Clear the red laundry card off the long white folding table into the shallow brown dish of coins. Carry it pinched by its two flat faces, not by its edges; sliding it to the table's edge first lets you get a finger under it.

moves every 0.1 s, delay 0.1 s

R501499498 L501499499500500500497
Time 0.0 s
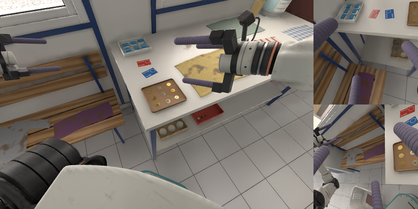C555 R519557334426538556560500580116e641533235 L397581360559544567574502433116e371625252

L504501501500500501500
L509503505499500502488
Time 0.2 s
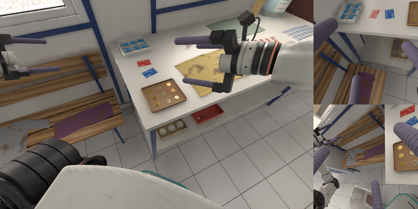C555 R519557334426538556560500580116e641533235 L397581360559545567574502433116e371625252

L517508512497499504500
L526513520496499506490
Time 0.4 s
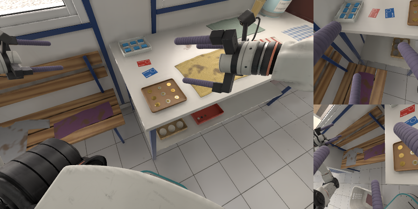C555 R519557334426538556560500580116e641533235 L399582362558547567574502433104e370625253

L533516525495499507500
R500499499 L535518527495498507491
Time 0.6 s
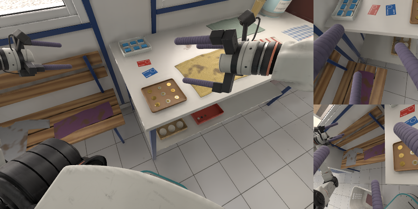C555 R519557334426538556560500580116e641533235 L406586367555552565575504434094e369623255

L537519527495498508500
L537518527494498508490
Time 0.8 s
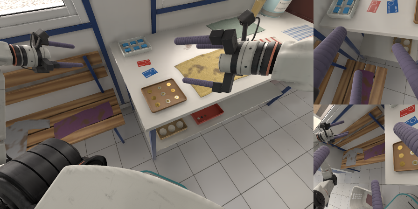C555 R519557334426538556560500580116e641533235 L413590373552558563575505434086e366619260

L536518528494498508500
L536519528495498508490
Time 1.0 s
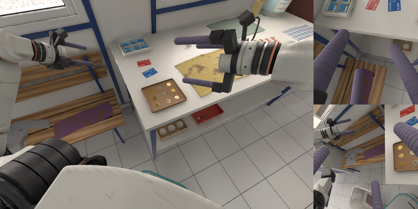C555 R519557334426538556560500580116e641533235 L421595380547564561576506435076e363614266

L535518526495498508500
L532515524495498507500
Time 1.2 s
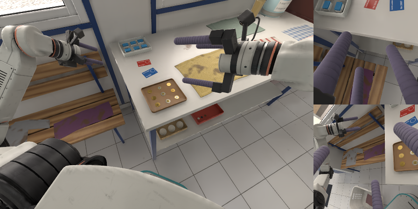C555 R519557334426538556560500580116e641533235 L429599386542570558576508436066e360606273

L530513522496499506490
L525512519497499505500
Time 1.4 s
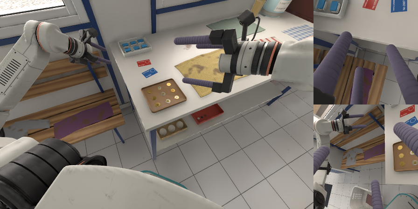C555 R519557334426538556560500580116e641533235 L436603392538574556576509436061e359597282

L521510516498499504500
L520509515498499504491
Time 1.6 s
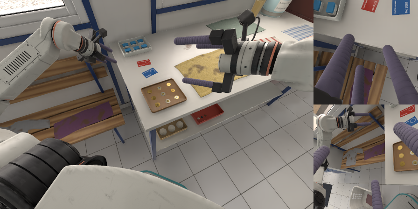C555 R518557334426538556560500580116e641533235 L441606396534577554576510436056e358587288

L519508514497499504500
L519508514497499504500
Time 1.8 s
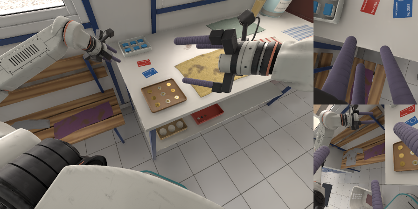C555 R518557334426538556560500580116e641533235 L445608400531579552576511437047e359578294

L519508514497499504500e515451526
L519508514497499504490e520459528
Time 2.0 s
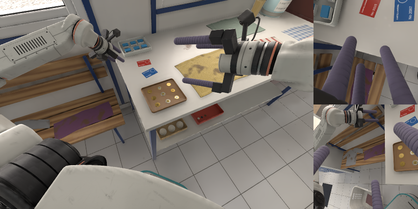C555 R518557334426538556560500580116e641532235 L449610403528582550577512437047e361566300

L522510515497500504500
L524510518497500504500
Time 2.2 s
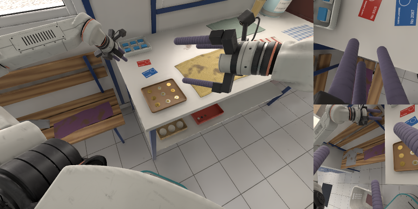C555 R518557334426538556560500580116e641533235 L453613406525584548577513437037e365557306

L525511519497499505478
L526512519496499506500
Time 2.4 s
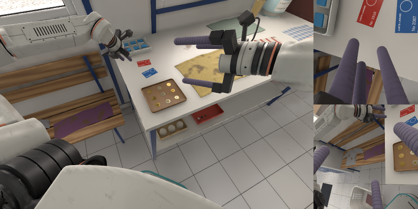C555 R518557334426538556560500580116e641532235 L459616411522586546576514437031e372549313

L528512520496499506500
L530513522496499506500
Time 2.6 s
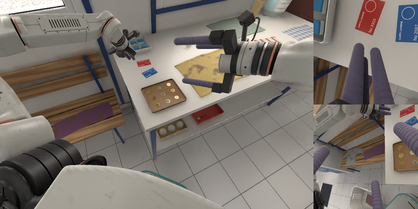C555 R518557334426538556560500580116e641532235 L464619415517589543576516437015e380542320

L531514524496499506500
L529513522496499505500
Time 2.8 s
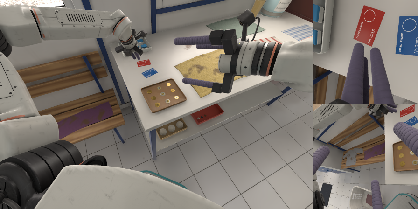C555 R518557334426538556560500580116e641532235 L470622420513591540576517437015e391538328

L522509515497499504500
L513504508499499502500
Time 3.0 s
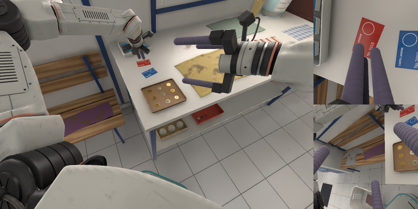C555 R518557334426538556560500580116e640532234 L476626425509593536576518437015e401537334

L505500502500500501500
hold
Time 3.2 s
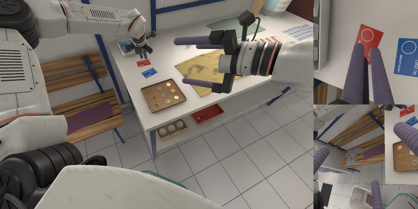C555 R518557334426538556560500580116e640532234 L478626426507593536576518437015e407537337

hold
hold
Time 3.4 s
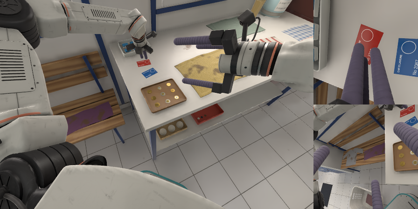C555 R518557334426538556560500580116e640532234 L479626427507593536576518437015e407537337

hold
hold
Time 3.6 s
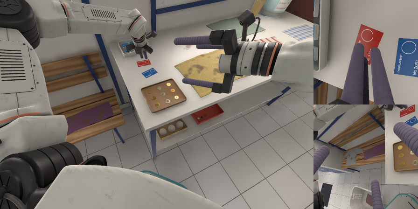C555 R518557334426538556560500580116e640532234 L479626427507593536576518437015e407537337

L499498499
hold
hold
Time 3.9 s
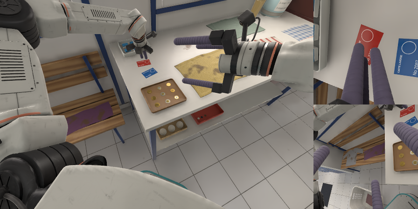C555 R518557334426538556560500580116e640532234 L479626427507593536576518437015e407537337

hold
L501503502500499500500
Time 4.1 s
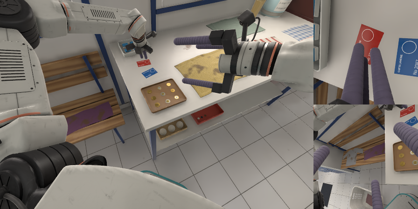C555 R518557334426538556560500580116e640532234 L478626427507593536576518437015e407537337

L503509505
L505516510500499500500
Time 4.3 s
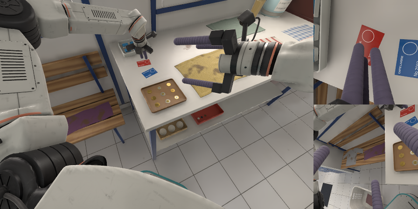C555 R518557334426538556560500580116e640532235 L479628428507593536576518438015e408537338

L505520513501498500500
L504520510
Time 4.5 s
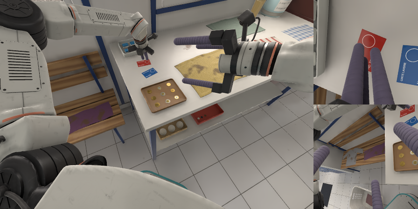C555 R518557334426538556560500580116e640532235 L480632430506593536577518438015e410539340

L503516506
L501510502
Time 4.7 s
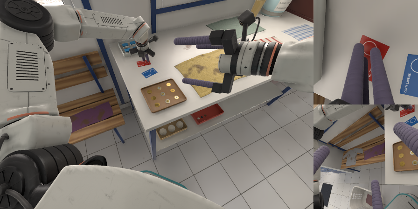C555 R518557334426538556560500580116e640532234 L481636432506593536577519439015e413541341

L500504499
L500501498500499500500
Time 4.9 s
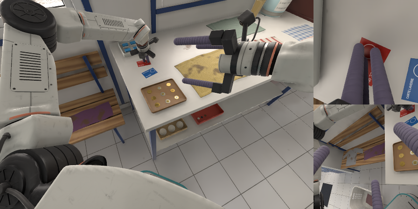C555 R518557334426538556560500580116e640532234 L481638433506593536577519439015e414543342

R500500499
hold
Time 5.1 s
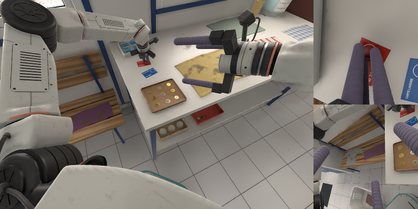C555 R518557334426538556560500580116e640532235 L481638433506593537578519440015e414543343

hold
L495501497
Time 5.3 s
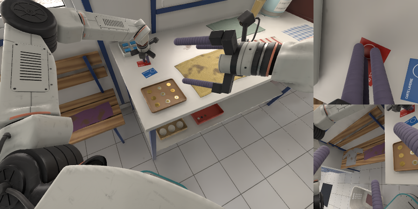C555 R518557334426538556560500580116e640533235 L481638433506593536578519440015e414543343

L490501494
L480501489499499500500
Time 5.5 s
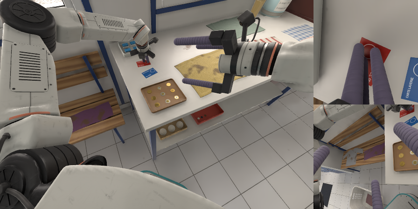C555 R518557334426538556560500580116e640533235 L480638432506593537578519440015e413543342

L472501485499498500500
L467501482499498500500
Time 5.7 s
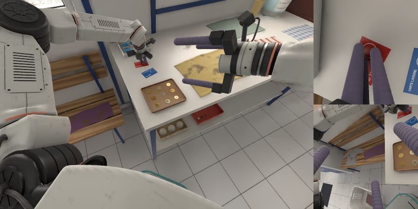C555 R518557334426538556560500580116e640533235 L475638430506593536578518440015e410542341

L464501480499498500500
L463501480499497500500
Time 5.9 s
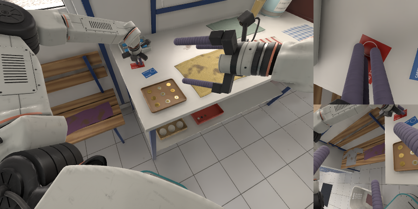C555 R518557334426538556560500580116e640533235 L468638426505593536579518441015e404542338

L464501481
L467501482499498501500
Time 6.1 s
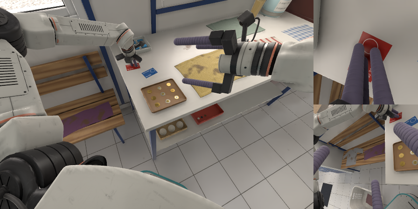C555 R518557334426538556560500580116e641533235 L460638422505593535580517443014e396542334

L471501484498498501500
L478501489
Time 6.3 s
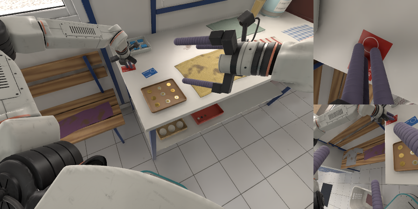C555 R518557334426538556560500580116e641533235 L454638418504594535581517444014e390543329

L486501493499499500500
L494501496
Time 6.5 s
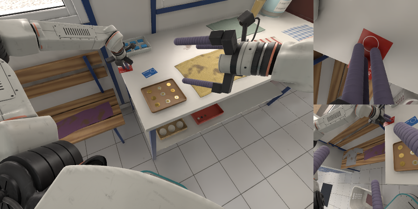C555 R518557334426538556560500580116e641533235 L449638417504594534581517444014e386544326

L498501498
hold
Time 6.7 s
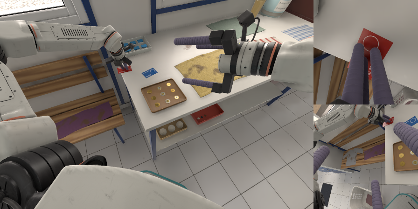C555 R518557334426538556560500580116e641533235 L449638416504594534582517445014e384544325

hold
L496501497
L492501495
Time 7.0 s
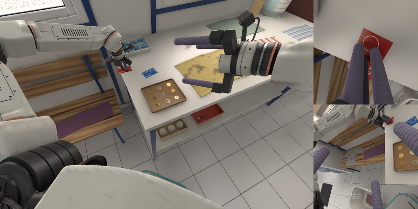C555 R518557334426538556560500580116e640533235 L448638416504594534582517445014e384544325

L490501495
L490501496
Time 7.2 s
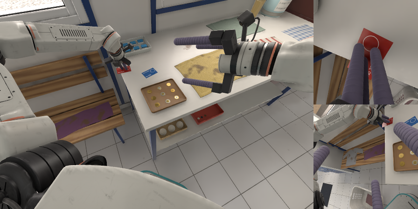C555 R518557334426538556560500580116e640533235 L447638415504594534581517444014e383544324

L493497497503500500500
L497493498507502500503
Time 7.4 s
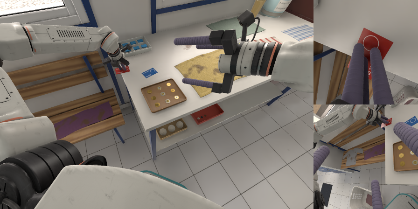C555 R518557334426538556560500580116e641533235 L445638414504594534582517445014e381545323

L496490499511503499500
L493490497515504497505
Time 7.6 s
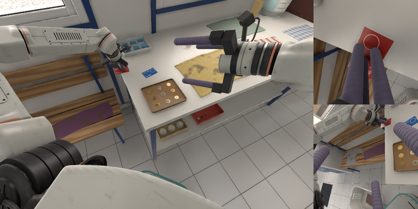C555 R518557334426538556560500580116e641533235 L444637414505592538581519444015e379546320

L491493496517505496500
L490496495517505496500
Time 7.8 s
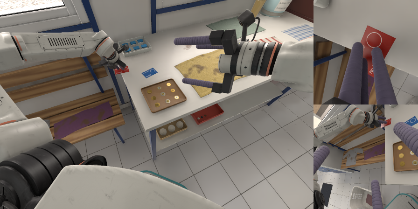C555 R518557334426538556560500580116e640533235 L442635413508587548580524444020e372550315

L490497496515504496500
L491498496514504496500
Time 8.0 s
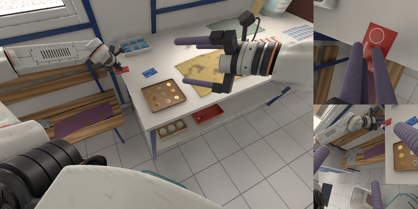C555 R519557334426538556560500580116e641533235 L440635413512580558578528445020e366559307

L493497496514504496505
L492497495514504497500
